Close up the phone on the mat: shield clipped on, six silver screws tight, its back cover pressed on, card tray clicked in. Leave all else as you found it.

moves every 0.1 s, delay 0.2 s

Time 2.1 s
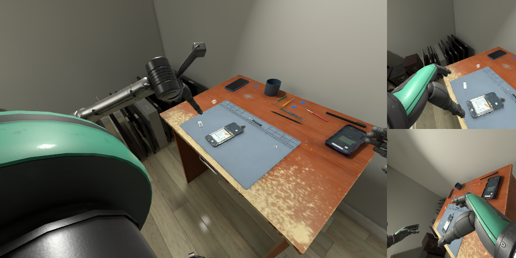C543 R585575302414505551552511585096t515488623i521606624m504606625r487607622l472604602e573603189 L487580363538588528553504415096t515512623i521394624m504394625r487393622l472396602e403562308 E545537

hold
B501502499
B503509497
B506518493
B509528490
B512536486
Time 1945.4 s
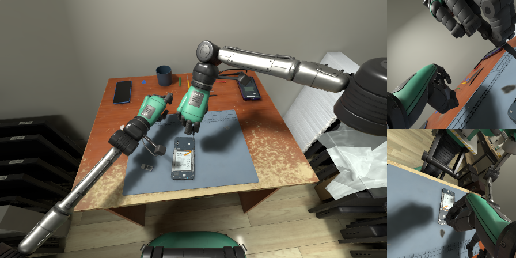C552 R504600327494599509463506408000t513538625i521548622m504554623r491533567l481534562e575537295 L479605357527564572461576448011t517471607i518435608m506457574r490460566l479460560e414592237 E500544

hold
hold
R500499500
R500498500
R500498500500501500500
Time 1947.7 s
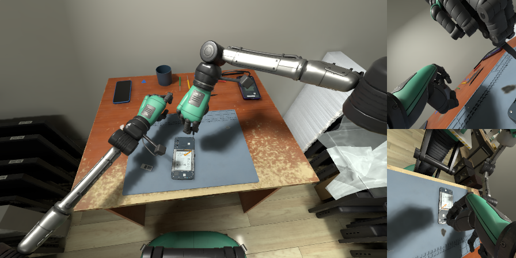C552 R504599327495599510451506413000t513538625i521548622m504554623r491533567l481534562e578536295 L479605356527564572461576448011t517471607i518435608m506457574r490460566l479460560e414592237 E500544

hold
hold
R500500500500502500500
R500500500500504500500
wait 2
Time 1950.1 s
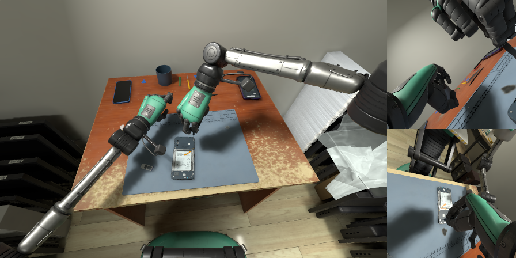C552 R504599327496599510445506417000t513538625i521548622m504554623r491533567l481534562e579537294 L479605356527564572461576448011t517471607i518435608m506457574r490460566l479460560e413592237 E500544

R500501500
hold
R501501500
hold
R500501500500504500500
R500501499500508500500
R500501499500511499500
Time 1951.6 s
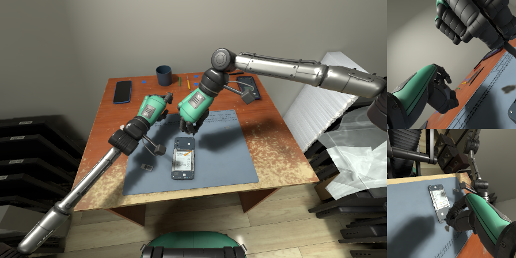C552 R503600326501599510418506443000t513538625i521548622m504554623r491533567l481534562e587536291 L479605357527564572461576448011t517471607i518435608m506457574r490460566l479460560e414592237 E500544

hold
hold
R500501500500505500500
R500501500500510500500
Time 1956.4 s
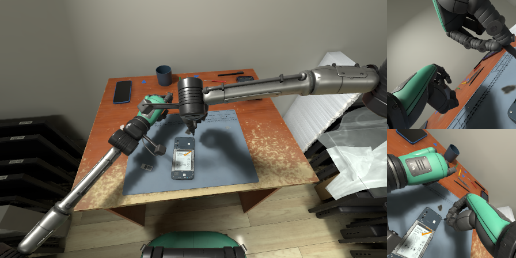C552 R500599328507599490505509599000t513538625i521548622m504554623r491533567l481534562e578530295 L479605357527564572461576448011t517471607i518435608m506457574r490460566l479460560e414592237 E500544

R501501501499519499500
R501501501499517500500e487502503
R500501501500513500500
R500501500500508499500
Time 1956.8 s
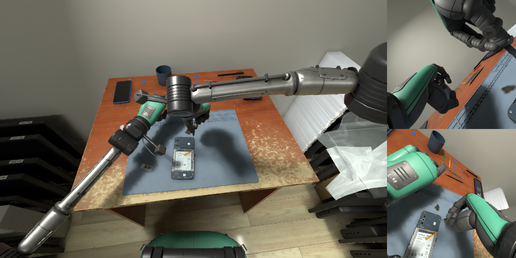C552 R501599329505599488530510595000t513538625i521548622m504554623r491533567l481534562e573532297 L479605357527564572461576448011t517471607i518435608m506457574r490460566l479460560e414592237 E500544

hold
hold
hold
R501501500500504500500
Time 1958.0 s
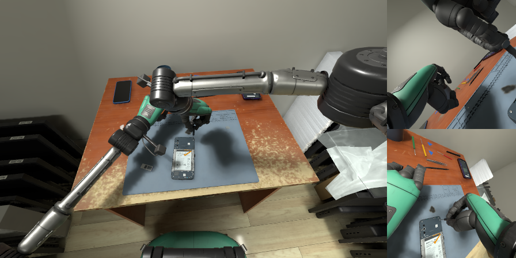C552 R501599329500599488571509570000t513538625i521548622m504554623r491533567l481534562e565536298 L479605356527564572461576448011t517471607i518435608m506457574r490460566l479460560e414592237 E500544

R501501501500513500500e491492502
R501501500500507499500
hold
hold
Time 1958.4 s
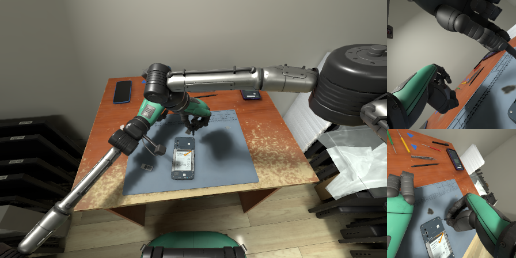C552 R501600330497599488582509556000t513538624i521548622m504554623r491533567l481534562e561534298 L479605356527564572461576448011t517471607i518435608m506457574r490460566l479460560e414592237 E500544

hold
R500500500500501500500
R499499500
R499498500500498500500
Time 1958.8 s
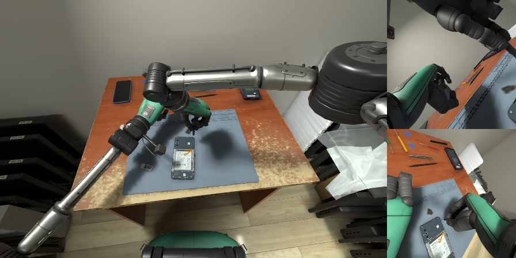C552 R501599329498599488583509555000t513538624i521548622m504554623r491533567l481534562e561533298 L479604356527564572461576448011t517471607i518435608m506457574r490460566l479460560e413592237 E500544

R499498500500492500500
R499498500500482500500
R499498499501471501500e516489499
R499499498501459501500
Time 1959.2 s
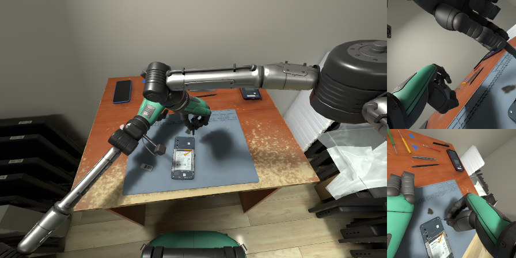C553 R501599329499599487576509564000t513538624i521548622m504554623r491533567l481534562e563532298 L479604356527564572461576448011t517471607i518435608m506457574r490460566l479460560e413592237 E500544

R498499497501450501500
R498500496500446500500e536487493
R499499496501445501500e538486490
R500499496501445501500e539489487
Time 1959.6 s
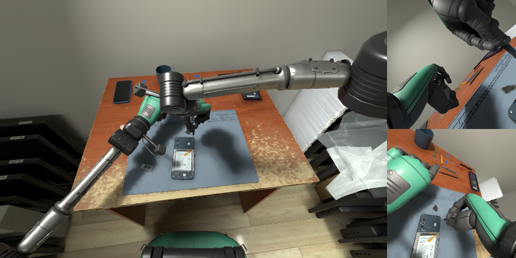C552 R501599328507599490513509599000t513538624i521548622m504554623r491533567l481534562e574528296 L479605356527564572461576448011t517471607i518435608m506457574r490460566l479460560e414592237 E500544

R500499496501444501500e539493485
R501499496500444501500e534494485
R502500496500445501500e529494486
R502499497500450501500e518488490
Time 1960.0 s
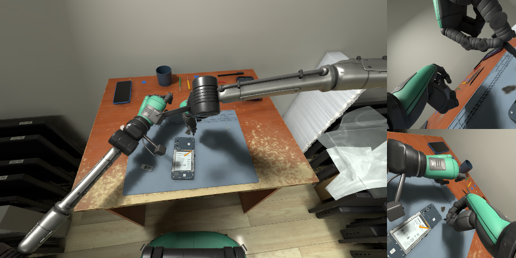C552 R501599327511599497448509585000t513538624i521548622m504554623r491533567l481534562e588524291 L479605357527564572461576448011t517471607i518435608m506457574r490460566l479460560e414592237 E500544

R502499499501456501500
R502499500500459501500
R503500500500460501500
R502499500500460501500
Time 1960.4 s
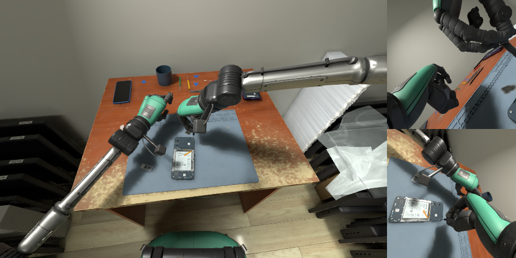C552 R501599326510599505405508530000t513538624i521548622m504554623r491533567l481534562e593521288 L479605356527564572461576448011t517471607i518435608m506457574r490460566l479460560e413592237 E500544

R503500499500457501500e499533501
R503500500500451501500
R504501500500446501500
R503499501501444501500
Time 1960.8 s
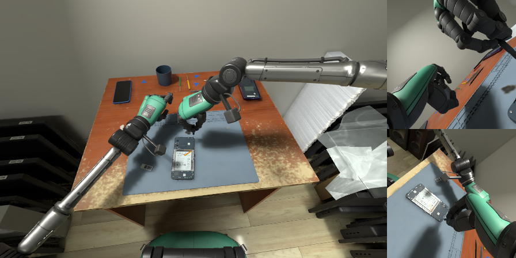C552 R502599326505599509403507478000t513538624i521548622m504554623r491533567l481534562e593532289 L479605356527564572461576448011t517471607i518435608m506457574r490460566l479460560e413592237 E500544

R503500501501443501500e463508515
R503500503501443500500
R502500503501448500500
R501500503500457499500e463498509
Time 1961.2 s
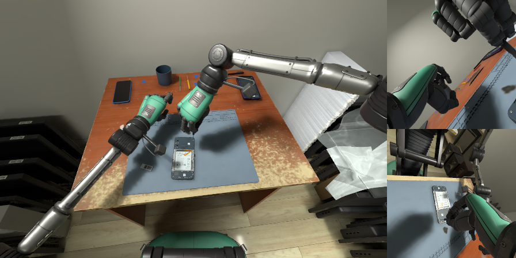C552 R504599327494599510454506411000t513538624i521548622m504554623r491533567l481534562e579536294 L479605356527564572461576448011t517471607i518435608m506457574r490460566l479460560e414592237 E500544

R501500502501472499500
R501500501501488499500
R501501500500500499500
R501501500500506499500
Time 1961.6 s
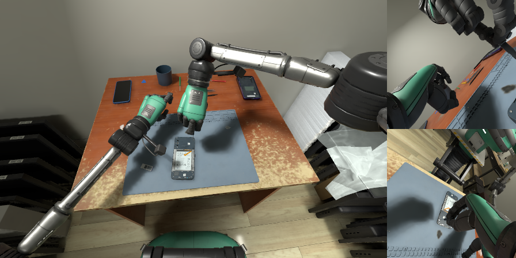C552 R504599327491599508485506401000t513538624i521548622m504554623r491533567l481534562e569536297 L479605356527564572461576448011t517471607i518435608m506457574r490460566l479460560e414592237 E500544

R500501500500506499500
hold
hold
R500497500 L494499491
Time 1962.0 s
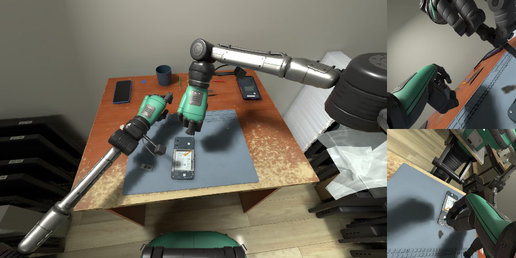C552 R504599328493599508479506402000t513538624i521548622m504554623r491533567l481534562e570536297 L479605356527564572461576448011t517471607i518435608m506457574r490460566l479460560e413592237 E500544

R500495500501502501500 L486499482
R498495502501510501500 L477498470
R495498503500520500500 L471498462
R491500507499533499500e514499496 L467498458
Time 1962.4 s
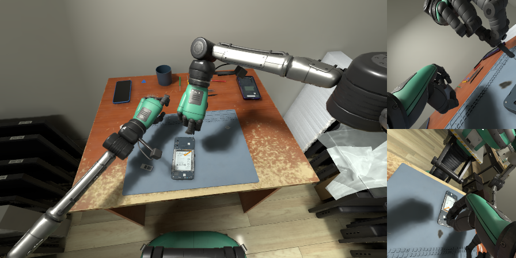C553 R501604329492599509476507403000t513538624i521548622m504554623r491533567l481534562e570542298 L472610351526564573462576447011t517471607i518435608m506457574r490460566l479460560e408596230 E500544

R487500509500544499500e519497495 L468498459
R486499511500549500500e522496494 L474498466
R485499511500550500500e521495494 L481499475
R485499513500550500500e516491496 L489499487
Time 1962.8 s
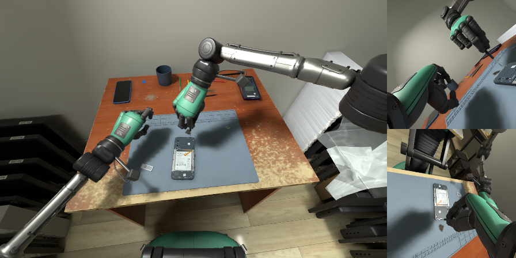C552 R499598331500599511428507431000t513538624i521548622m504554623r491533567l481534562e578535295 L462603334527564572461576447011t517471607i518435608m506457574r490460566l479460560e401583213 E500544

R484499514500550500500e512487497
R485499514500549500500e506481499
R485499514500548500500e499476501 L500500500
R485499514501547500500e489472504
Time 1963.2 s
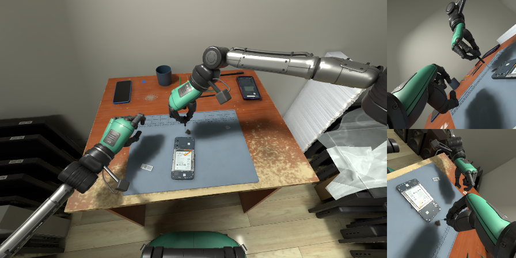C552 R493598337507599508401508492000t513538624i521548622m504554623r491533567l481534562e582531294 L459603331527564572461576447011t517471607i518435608m506457574r490460566l479460560e399581210 E500544

R485499514501546500500e484477505
R486500514500547500500e479489506
R486500516500549500500e473497507
R486499517501550499500e466498507
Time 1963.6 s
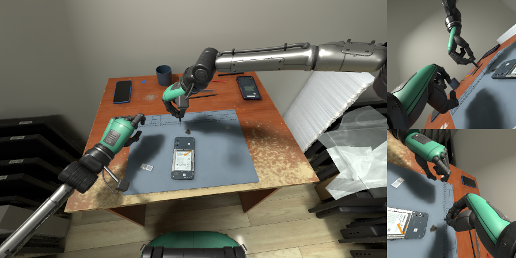C552 R488598342511599501416509554000t513538624i521548622m504554623r491533567l481534562e577523296 L459603331527564572462576447011t517471607i518435608m506457574r490460566l479460560e399581210 E500544

R486499518501550499500e459499507
R487499518500550499500e454501505
R488500518500551499500e448506503
R488499518500551499500e446513499
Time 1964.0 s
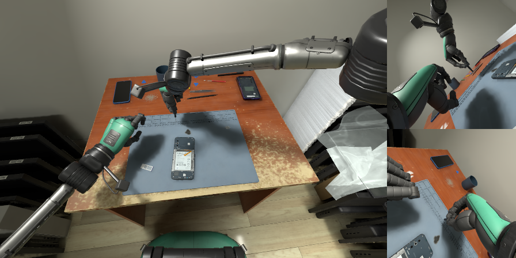C552 R483598349510599493469510595000t513538624i521548622m504554623r491533567l481534562e562523298 L459603331527564572461576447011t517471607i518435608m506457574r490460566l479460560e399581210 E500544

R489499517500550498500e444527495
R491500514500543498500e450532490
R494502510500534498500e456529487
R498502506500521499500e470519490
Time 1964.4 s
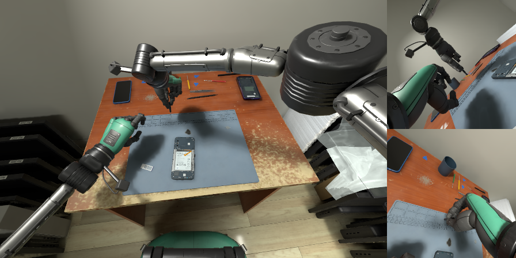C552 R478598356504599488535510593000t513538624i521548622m504554623r491533567l481534562e541531297 L459603331527564572461576447011t517471607i518435608m506457574r490460566l479460560e399581209 E500544

R500504501e486511495
R501504500e497506499
R500504499
hold
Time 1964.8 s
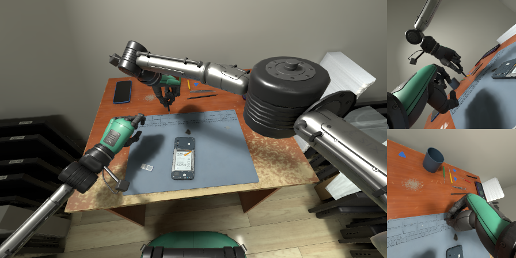C552 R477599357502599487551510585000t513538624i521548622m504554623r491533567l481534562e534537294 L459603331527564572461576447011t517471607i518435608m506457574r490460566l479460560e400581210 E500544

hold
hold
R501500500
R502501500
R501502499
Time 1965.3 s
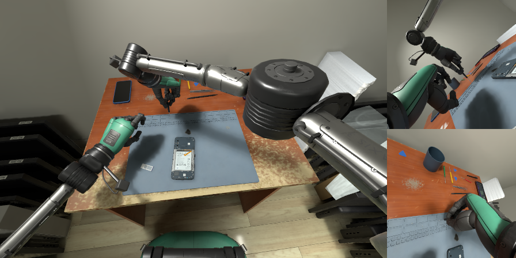C552 R477600357503599488551509585000t513538624i521548622m504554623r491533567l481534562e534537294 L459603331527564572461576447011t517471607i518435608m506457574r490460566l479460560e399581209 E500544

R500502499
hold
R500500500500501500500
hold
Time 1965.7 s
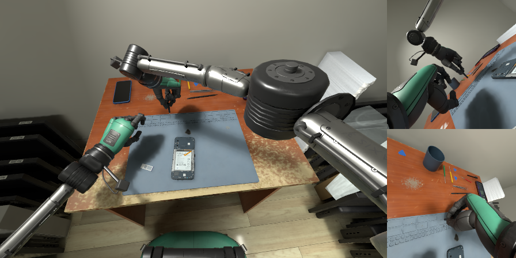C552 R477600357503599488551509585000t513538624i521548622m504554623r491533567l481534562e534538294 L459603331527564572461576447011t517471607i518435608m506457574r490460566l479460560e399581209 E500544

hold
hold
R500501500
hold
hold
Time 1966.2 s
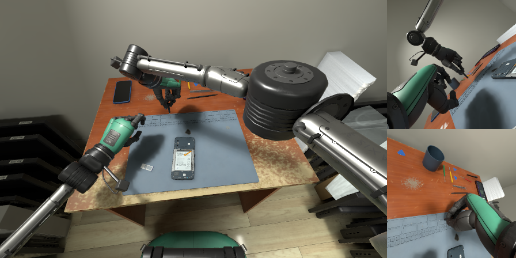C552 R477600357502599488552509585000t513538624i521548622m504554623r491533567l481534562e534538294 L459603331527564572461576447011t517471607i518435608m506457574r490460566l479460560e399581209 E500544

hold
R499499500
R499498500
R500497500
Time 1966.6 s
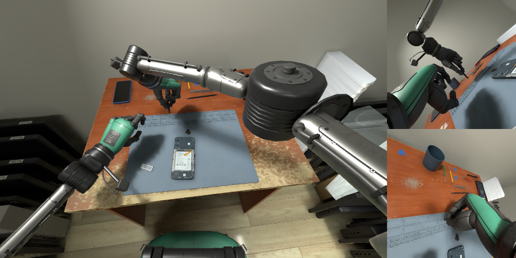C552 R477601357503599488552509585000t513538624i521548622m504554623r491533567l481534562e533538294 L459603331527564572461576447011t517471607i518435608m506457574r490460566l479460560e399581209 E500544

R501496500
R500496500
R500495499
R500494499
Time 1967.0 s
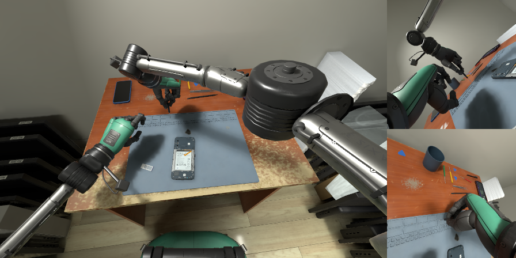C552 R477600357502599488552509585000t513538624i521548622m504554623r491533567l481534562e533537294 L459603331527564572461576447011t517471607i518435608m506457574r490460566l479460560e399581209 E500544

hold
R500498500
hold
hold
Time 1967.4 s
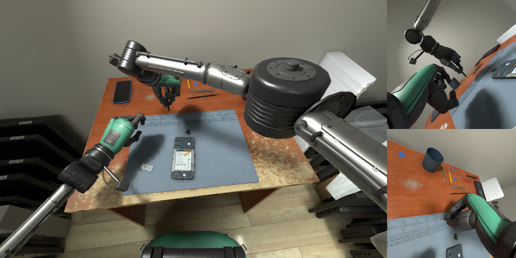C552 R477598357502599488552509585000t513538624i521548622m504554623r491533567l481534562e534537294 L459603331527564572461576447011t517471607i518435608m506457574r490460566l479460560e399581209 E500544

hold
hold
hold
hold
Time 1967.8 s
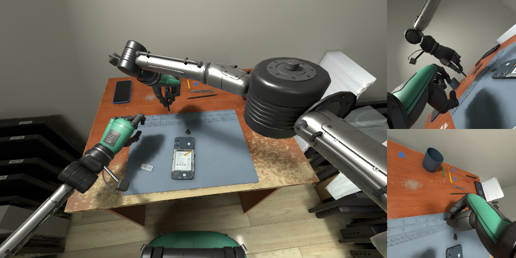C552 R477598357502599488552509585000t513538624i521548622m504554623r491533567l481534562e534537294 L459603331527564572461576447011t517471607i518435608m506457574r490460566l479460560e399581209 E500544

hold
hold
hold
hold
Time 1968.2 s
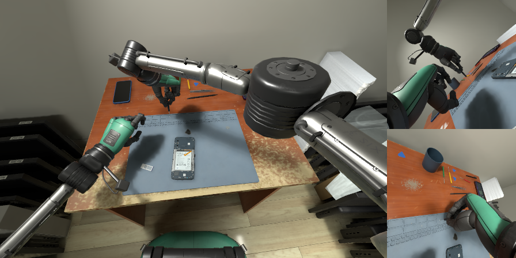C552 R477598357503599488552509585000t513538624i521548622m504554623r491533567l481534562e534537294 L459603331527564572461576447011t517471607i518435608m506457574r490460566l479460560e399581209 E500544

hold
hold
hold
hold
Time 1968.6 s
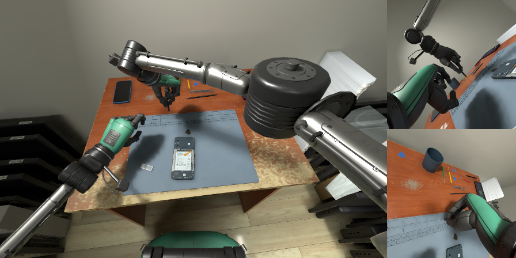C552 R477598357503599488552509585000t513538624i521548622m504554623r491533567l481534562e534537294 L459603331527564572461576447011t517471607i518435608m506457574r490460566l479460560e399581209 E500544

hold
hold
hold
hold
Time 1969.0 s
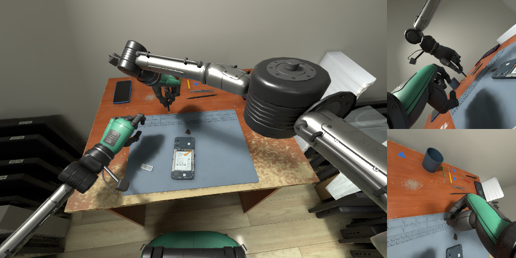C552 R477598357503599488552509585000t513538624i521548622m504554623r491533567l481534562e534537294 L459603331527564572461576447011t517471607i518435608m506457574r490460566l479460560e399581209 E500544

hold
hold
hold
hold
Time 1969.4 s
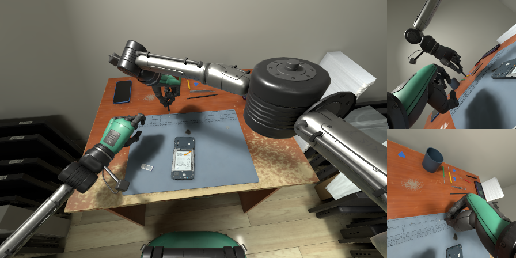C552 R477598357503599488552509585000t513538624i521548622m504554623r491533567l481534562e534537294 L459603331527564572461576447011t517471607i518435608m506457574r490460566l479460560e399581209 E500544

hold
hold
hold
hold
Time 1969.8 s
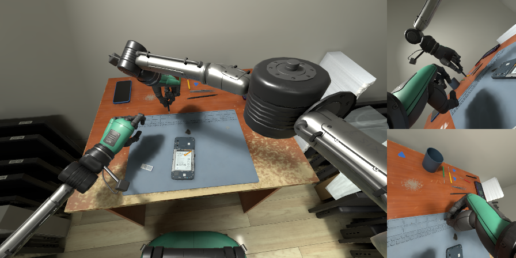C552 R477598357503599488552509585000t513538624i521548622m504554623r491533567l481534562e534537294 L459603331527564572461576447011t517471607i518435608m506457574r490460566l479460560e399581209 E500544

hold
hold
hold
hold
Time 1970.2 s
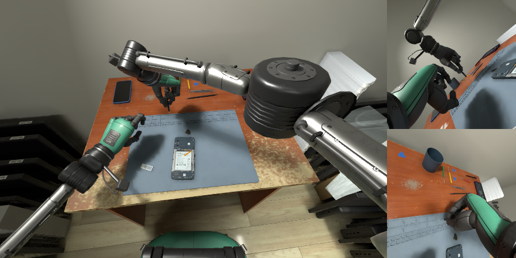C552 R477598357503599488552509585000t513538624i521548622m504554623r491533567l481534562e534537294 L459603331527564572461576447011t517471607i518435608m506457574r490460566l479460560e399581209 E500544

hold
hold
hold
hold
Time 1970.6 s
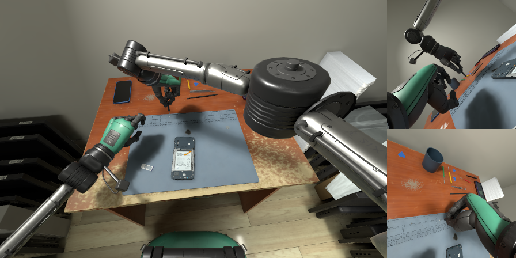C552 R477598357503599488552509585000t513538624i521548622m504554623r491533567l481534562e534537294 L459603331527564572461576447011t517471607i518435608m506457574r490460566l479460560e399581209 E500544

hold
hold
hold
hold
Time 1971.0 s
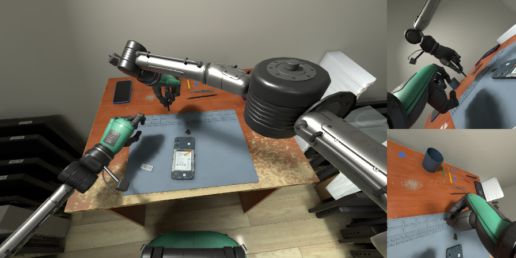C552 R477598357503599488552509585000t513538624i521548622m504554623r491533567l481534562e534537294 L459603331527564572461576447011t517471607i518435608m506457574r490460566l479460560e399581209 E500544

R500499500
R501498500
R501497499500498500500
R503497496500490500500
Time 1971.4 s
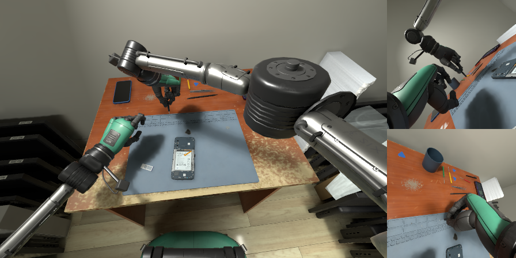C552 R477598357503599488552509585000t513538624i521548622m504554623r491533567l481534562e534537294 L459603331527564572461576447011t517471607i518435608m506457574r490460566l479460560e399581209 E500544

R505499491500479500500
R508499486500466500500e550506509
R509499481500455501500e559506507
R510499479501450501500e562504502
